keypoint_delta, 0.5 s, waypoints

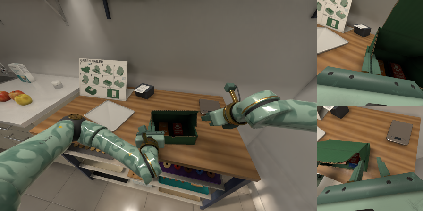R 214 320 319, -13 75 65, 95 -9 29, 38. L -34 398 338, 0 23 97, 100 -3 1, 2. Base. Head 11 39. Camera 504, 0 63 78, 100 0 0

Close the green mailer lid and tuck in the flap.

R489414559497549384476535466 L500500501494502499503502499 B500500500 E499500
